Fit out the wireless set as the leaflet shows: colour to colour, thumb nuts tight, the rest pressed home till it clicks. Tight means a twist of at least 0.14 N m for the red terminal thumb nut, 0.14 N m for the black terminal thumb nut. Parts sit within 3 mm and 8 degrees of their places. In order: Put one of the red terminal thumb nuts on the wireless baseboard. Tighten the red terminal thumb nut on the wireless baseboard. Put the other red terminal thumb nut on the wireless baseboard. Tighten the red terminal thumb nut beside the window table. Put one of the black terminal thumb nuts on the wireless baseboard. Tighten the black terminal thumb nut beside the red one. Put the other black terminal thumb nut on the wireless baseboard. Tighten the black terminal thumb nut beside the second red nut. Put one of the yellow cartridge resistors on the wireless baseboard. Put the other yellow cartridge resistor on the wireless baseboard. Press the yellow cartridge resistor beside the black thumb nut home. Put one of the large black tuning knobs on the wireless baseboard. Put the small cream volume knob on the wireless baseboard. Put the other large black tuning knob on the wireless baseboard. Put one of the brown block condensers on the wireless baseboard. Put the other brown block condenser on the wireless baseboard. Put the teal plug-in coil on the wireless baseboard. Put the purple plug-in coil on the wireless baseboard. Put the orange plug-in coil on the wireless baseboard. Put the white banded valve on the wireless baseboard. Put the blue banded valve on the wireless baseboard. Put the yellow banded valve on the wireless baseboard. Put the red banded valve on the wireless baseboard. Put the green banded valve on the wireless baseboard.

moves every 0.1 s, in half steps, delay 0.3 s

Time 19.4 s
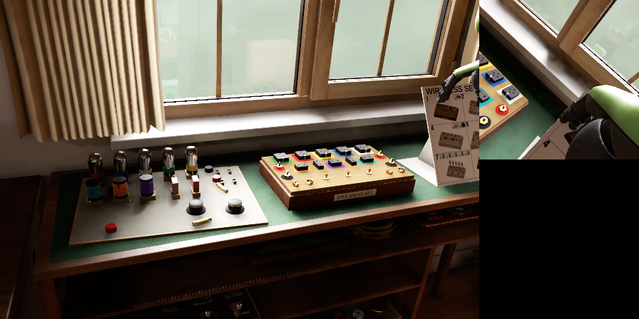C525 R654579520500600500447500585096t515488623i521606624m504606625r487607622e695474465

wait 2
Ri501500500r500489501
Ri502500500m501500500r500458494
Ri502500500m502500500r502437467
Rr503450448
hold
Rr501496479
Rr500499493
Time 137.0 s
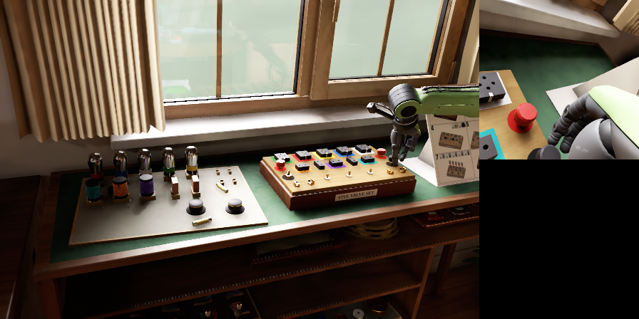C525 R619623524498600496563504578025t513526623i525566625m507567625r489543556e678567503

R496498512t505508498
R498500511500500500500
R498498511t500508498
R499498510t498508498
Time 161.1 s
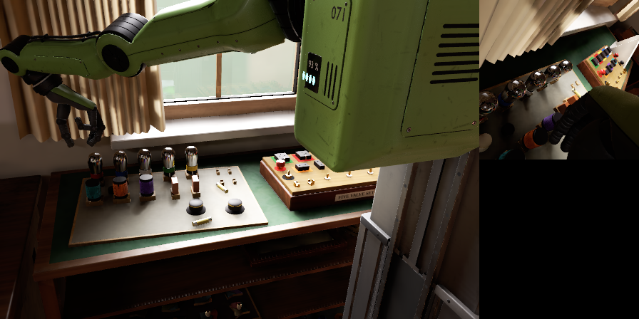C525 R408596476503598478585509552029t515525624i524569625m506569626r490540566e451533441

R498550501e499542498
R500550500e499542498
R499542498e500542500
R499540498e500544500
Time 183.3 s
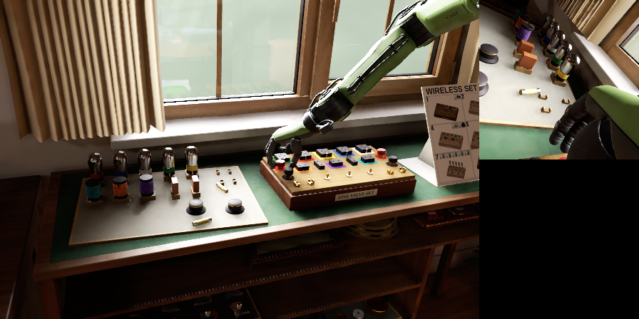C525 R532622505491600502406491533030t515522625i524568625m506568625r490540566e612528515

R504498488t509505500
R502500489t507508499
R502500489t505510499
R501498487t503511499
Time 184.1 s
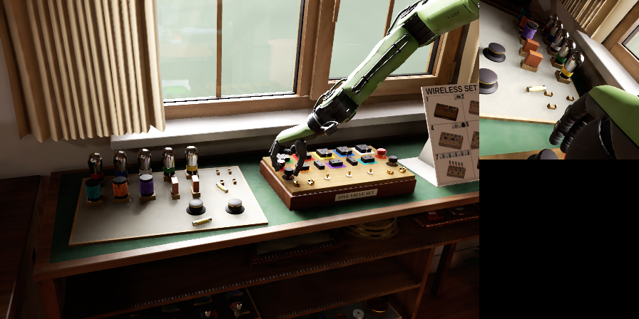C525 R535623501493600502406493534034t520519625i524568625m506568625r490540566e613528515

R495498489t501513498
R493498490t501513498
R493498490t502513497
R492498491501502502500t502514497
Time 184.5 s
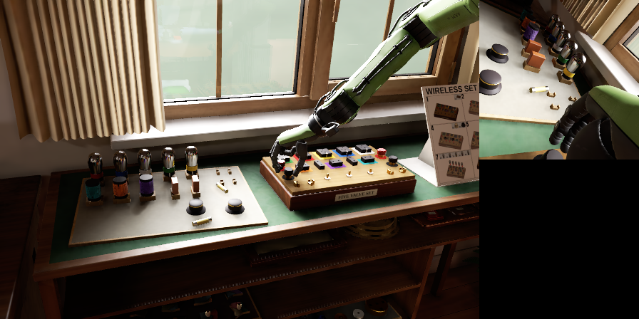C525 R535623499493600502406493534031t517522625i524568625m506568625r490540566e614529514

R491498494
R490498495t500513497
R491498497501500502500
R489498498501500502500t498512497
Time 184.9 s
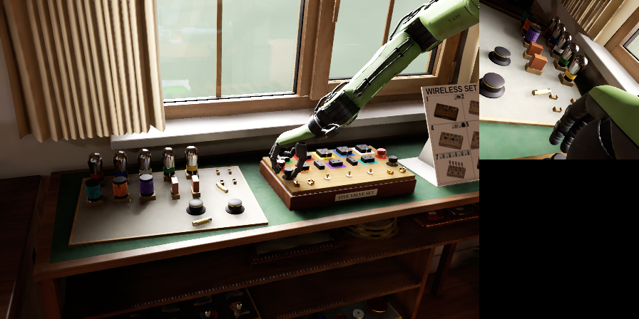C525 R534623497492600502407492535029t518524625i524568625m506568625r490540566e615531514

R490498499t497510498
R491500501501502502500t496507498
R492500503t495504499
R492500503t495500500
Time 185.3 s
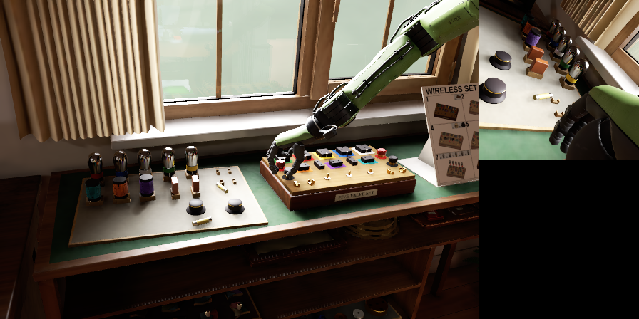C525 R532622496490600502407490534022t519530623i524568625m506568625r490540566e615533513

R491500504501500502500t495498500
R492500505t495496500
R493500507501502502500t495496501
R492500510t495496501
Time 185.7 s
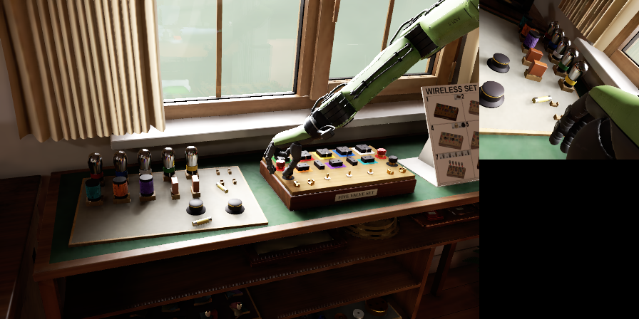C525 R531622496489599503407489535019t517533623i524568625m506568625r490540566e615535512

R495502510t495496501
R496502512
R494502513t494497500
R495504515
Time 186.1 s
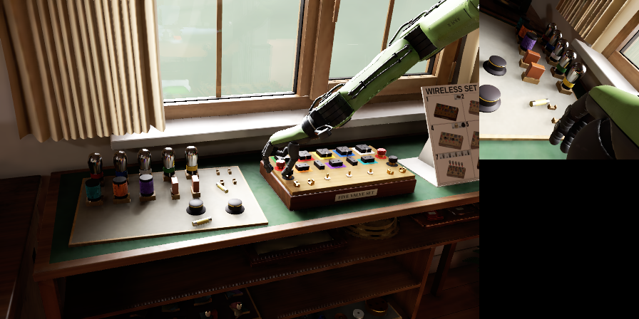C525 R529622497488599503407488536025t516528624i524568625m506568625r490540566e615536511

R498504516500498500500
R501504516t492497499
R501504516
R501504516t490495500
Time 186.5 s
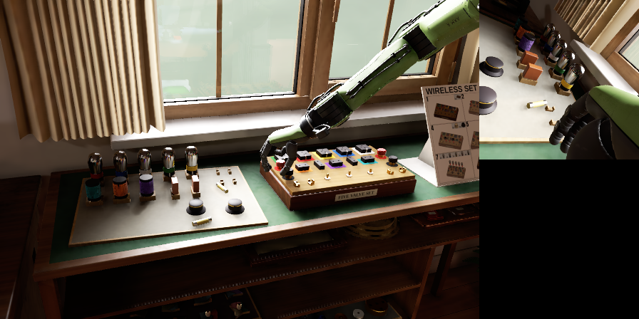C525 R528622498487599503407487536026t518527624i524568625m506568625r490540566e614536511

R505504516t490493501
R507504514502498499500t490491501
R508504512t491488501
R509504511499498498500t494486502
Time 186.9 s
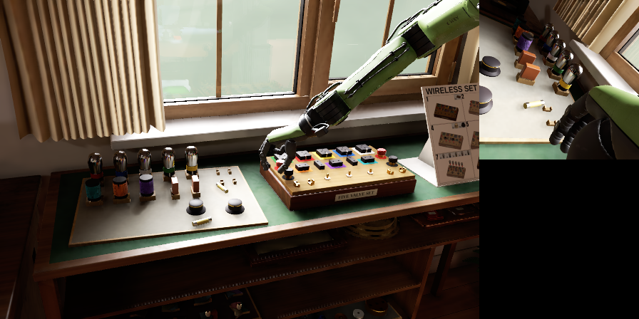C525 R527622500487599503407487535022t516531623i524568625m506568625r490540566e613534512

R509504506t497485502
R506504501t501485502
Rt503486502
Rt506487502
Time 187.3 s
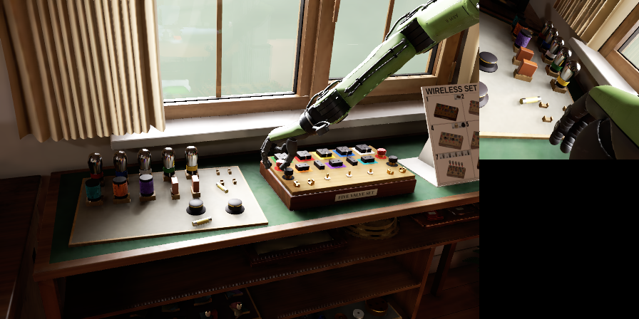C525 R529622503488599503407488534023t508530623i524568625m506568625r490540566e613532513

R501502494500500500500t508489502
Rt510491502
R501502494t511492502
Rt512492502
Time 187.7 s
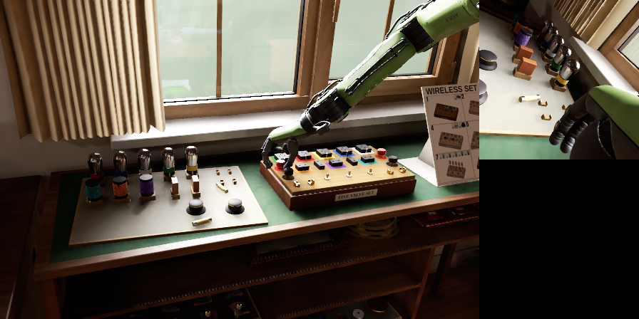C525 R529622504489599503407488534029t506523624i524568625m506568625r490540566e613531513

R503502493t513493501
R506502494499500498500t513493501
R507502493t514493501
R507502493
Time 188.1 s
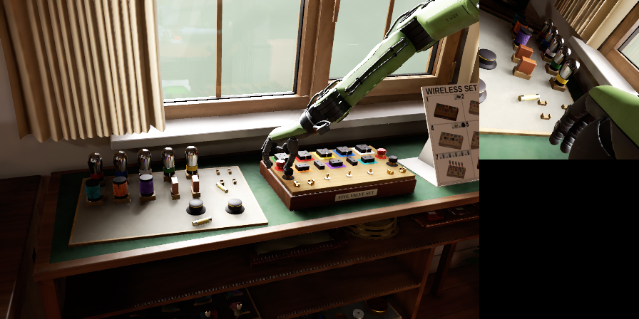C525 R529622504489599503406489533029t509523625i524568625m506568625r490540566e613531514

R510502489497500499500t512492501
R511502488497500499500
R508500487499502498500t511493501
R507500488499502498500
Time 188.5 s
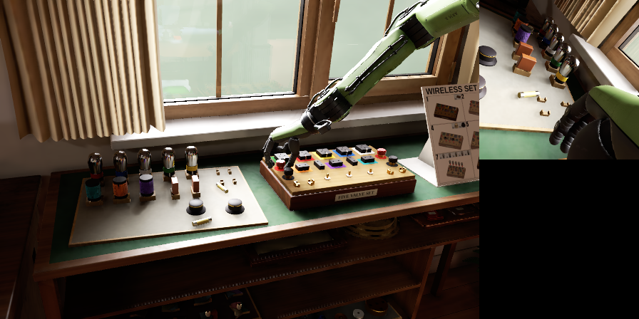C525 R531622505490599503406490533028t514525624i524568625m506568625r490540566e612529514

R506500487t509498500
R506500487t509500500
R506498487t508502499
R504498488499502498500t508505499
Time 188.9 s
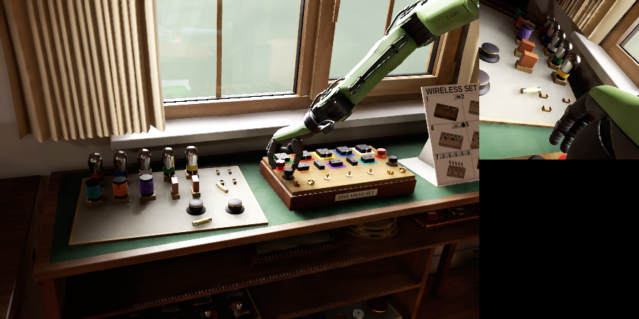C525 R533622504492600502406491533034t516519625i524568625m506568625r490540566e612528515

R502500489t506507499
R501500487t505509499
R500498486t503510499
R498498487t503511499
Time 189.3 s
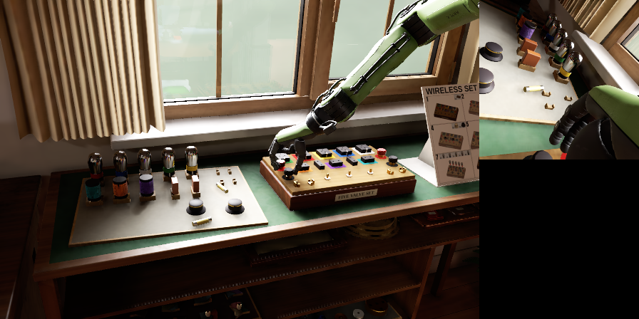C525 R535623503493600502406493534036t519517625i524568625m506568625r490540566e612527515

R497498488t502511499
R497498488t502511498
R497498488t502512498
R495498489t502512498
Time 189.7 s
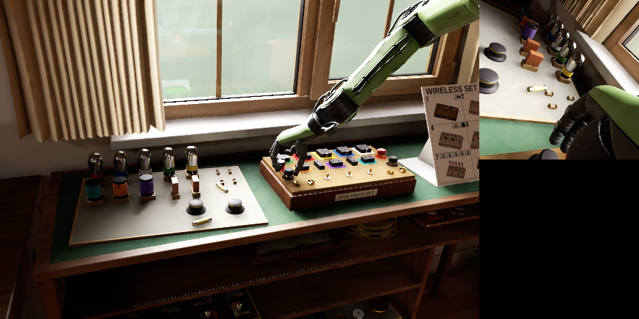C525 R535623501493600502406493534033t518520625i524568625m506568625r490540566e613528515

R492498488t502512498
R491498489499502503500t502513498
R490498492t501513498
R491498494t500513497
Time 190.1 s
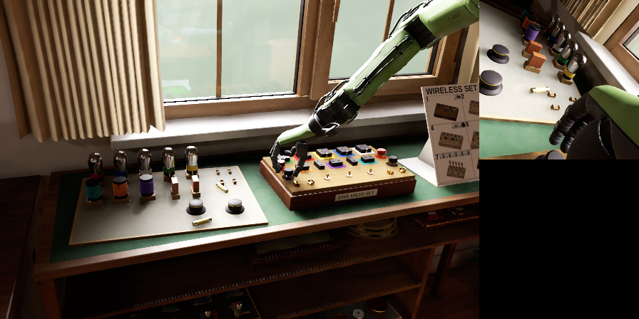C525 R535623499493600502406492534031t517522625i524568625m506568625r490540566e614529514

R490498495501500502500
R491498497t498512497
R490498499501500502500t497511497
R490498499t496509498
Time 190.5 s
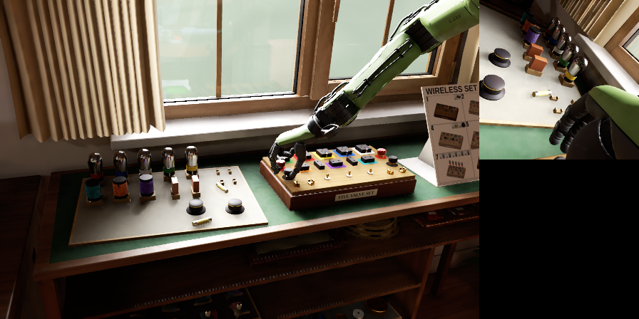C525 R534623497491600502407491535028t519525625i524568625m506568625r490540566e615532513

R491500501501502502500t495507498
R492500503t495504499
R492500505501500502500t495502499
R492500505501500502500t495500500
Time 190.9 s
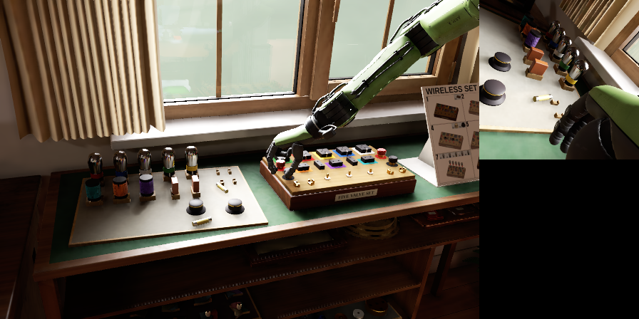C525 R532622496490599502407490535021t518531623i524568625m506568625r490540566e615534512

R493500507t495497500
R493500507t495497501
R492502510501502502500t495497500
R493502512t494497500
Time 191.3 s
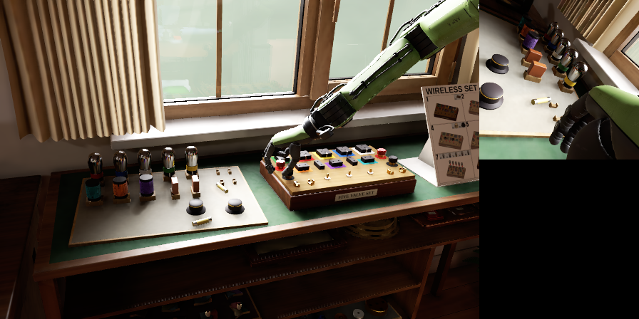C525 R530622496489599503407489535021t516532623i524568625m506568625r490540566e615535512

R496502512
R496502512t494497500
R497502514t493497500
R500502514502498499500t493496501
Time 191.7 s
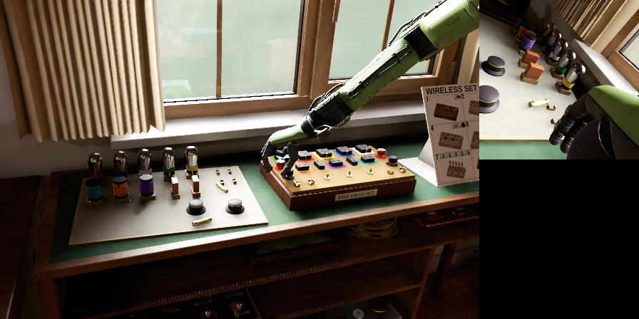C525 R528622497488599503408487536024t517528624i524568625m506568625r490540566e614536511

R502502513t492495501
R503502515500498500500t492494501
R504502514t492493500
R506504513t492491500
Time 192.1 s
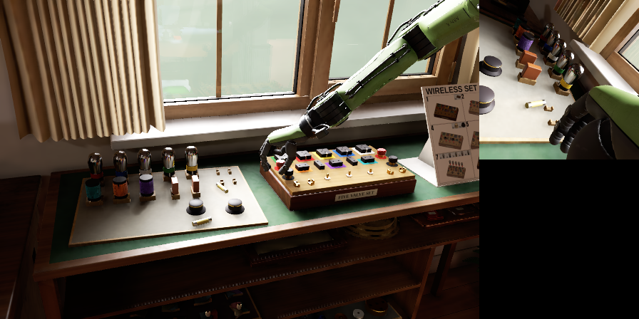C525 R528622499487599503407487535023t517529624i524568625m506568625r490540566e614536511

R508504512502498499500t493489501
R509504511501498497500t495488501
R510504508t497486502
R508504505t499485502
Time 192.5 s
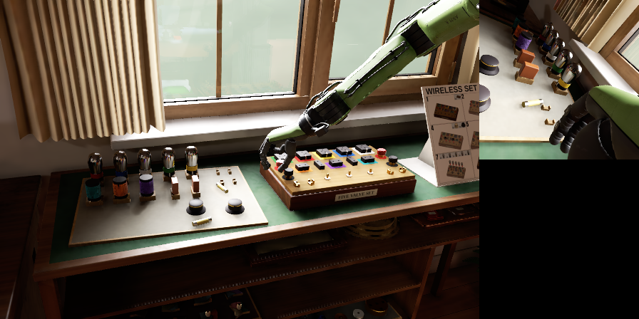C525 R528622501487599503407487535021t513532623i524568625m506568625r490540566e613534512

Rt501485502
Rt502485502
Rt503484502
Rt504483502
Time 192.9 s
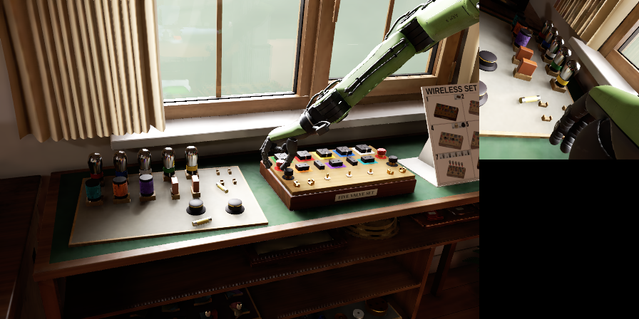C525 R529622503488599503407488534023t510530623i524568625m506568625r490540566e613531513

R505504497t505483502
R508504497499500498500t506482502
R511504498t506481502
R512504497499500498500t506480502
R516504495499500498500t506479502
R519504492498500497500t505478502
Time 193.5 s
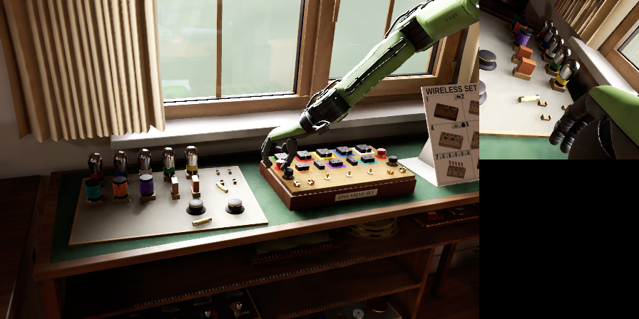C525 R529622504489599503407489534023t512529624i524568625m506568625r490540566e612530514

R522504493498500497500t505476502
R524504489498500497500t504473502
R522502486498500497500t506479500
R517500486499502496500t502498500
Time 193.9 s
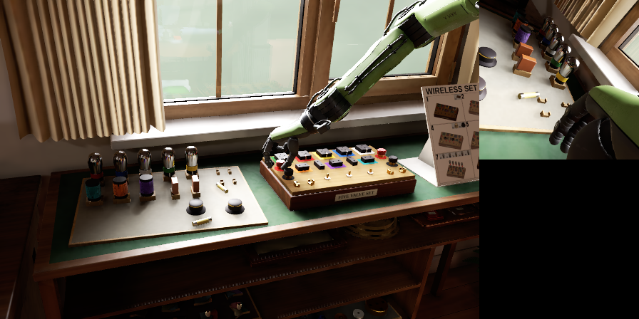C525 R531622504491600502406490534021t515532623i524568625m506568625r490540566e612528515

R515500483t497514500
R510500479t496518500
R505500475500504500500t497514499
R501498480499514503500t499507499
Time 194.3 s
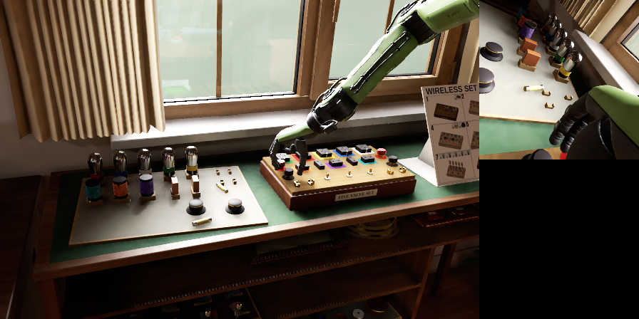C525 R535622502493600501406493534046t519506625i524568625m506568625r490540566e612526515

R501496490499524503500
R498498497501538504500
R497500499502546503500
R499500498504540502500
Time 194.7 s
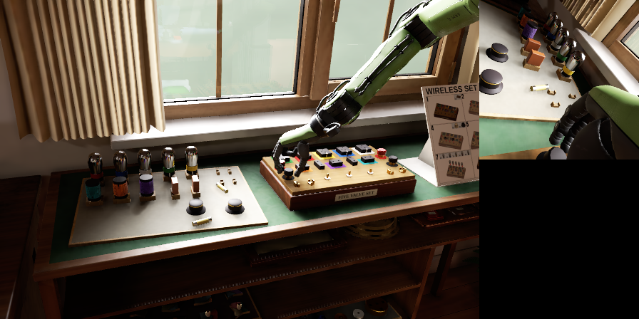C525 R537622498493600502408493539029t515524625i524568625m506568625r490540566e614530514

R499500498503528501500
R499500498502514499500
hold
R500500500500500500500
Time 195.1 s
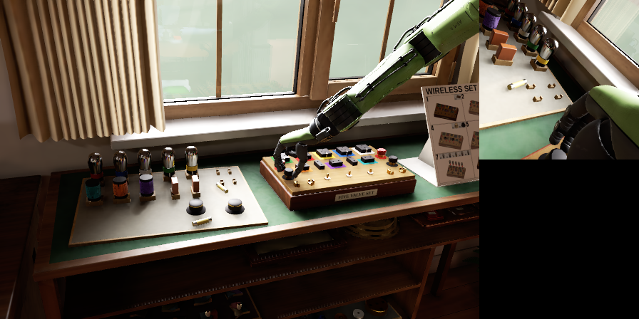C525 R536622498492600505424490564028t515525624i524568625m506568625r490540566e618540509

hold
R500498500t500504500i500497500m500496500
Rt500505500i500496500m500495500
R500498500t500505500i500496500m500495500
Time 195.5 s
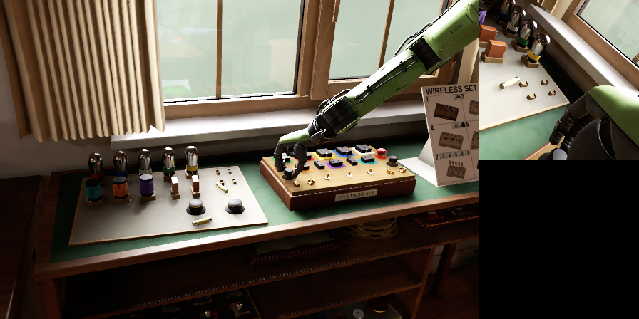C525 R536622498492600506428490568028t515525624i524568625m506568625r490540566e618543507

Rt500505500i500496500m500500499
R500498500498502501500t500506498i500499499m500496498
Rt501516495i499495498m500491496r500500498
R500500500t502525491i498491497m499486495r500500497
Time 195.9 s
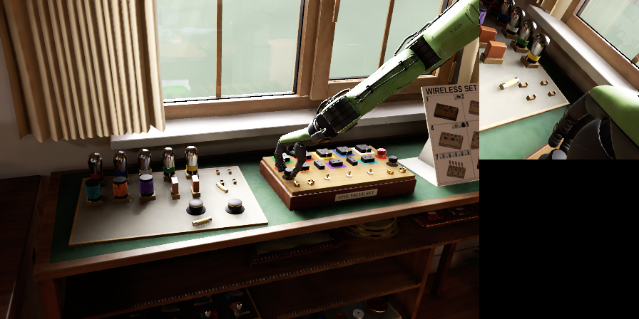C525 R536622498492599506428490568021t515528625i524564625m506565626r490540566e618543508

R499500498502508499500t502527490i498490497m499485494
R499498498502518499500t502524492i499492498m499487495r500500497
R500498500502530499500t503525490i499492497m500485494r500500497
R498500501502540499500t504526489i499492497
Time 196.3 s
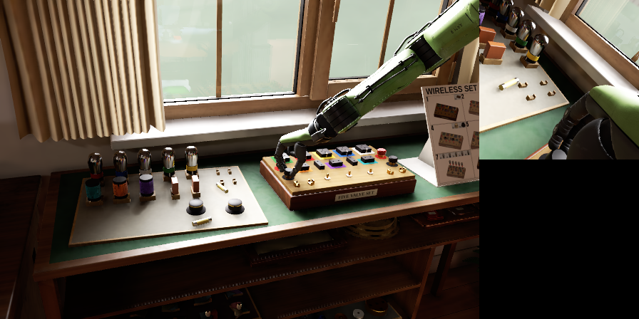C525 R536622498492599506429490569017t516530624i523561624m506564625r490540564e618542508

R498500501502548499500m499484493r500500497
R498498501500552500500
R499500503500552500500
R501500502500552500500t509526490i499493498r500501498
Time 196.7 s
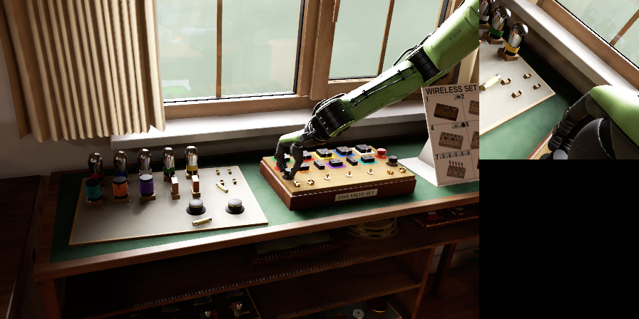C525 R536622497494599508448490585016t512531624i523560624m507565626r490540560e617550502

R501498502500550500500
R500498500500546500500t512527490i499494498m499482492
R503500501502536499500t510526490r500501499
R504500499502524499500t510524491i499496499
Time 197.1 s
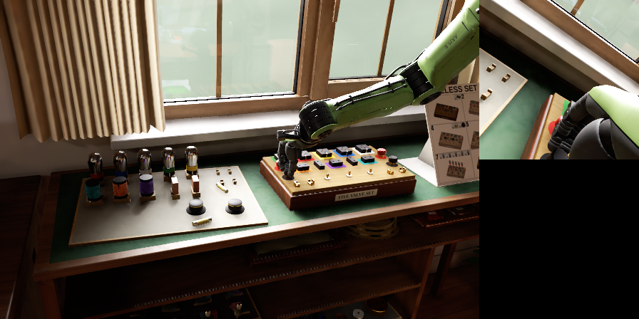C525 R535622498498600509484491598016t510531623i523559624m507566626r490541558e611559493

R504500499500514500500
Rt511522492i499497499r500501499
Rm498483492
Rt511520493i499497499m498483493
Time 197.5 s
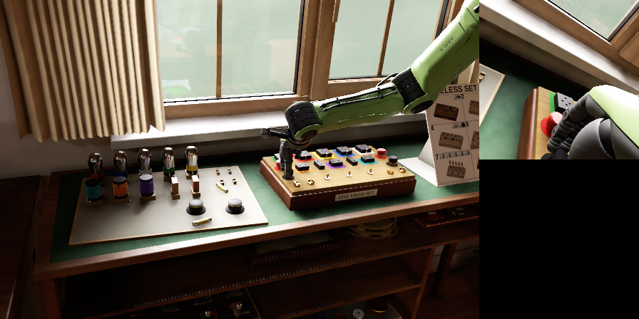C525 R535622498500600510506490599015t512532623i523558624m507566626r490542556e605563488

R504500499t508515495i499498499m498487494
Rt499504499i500499500m500495499
R506500498500502500500t491494501i500501500m501501500
Rt491492501i501503500m501503500
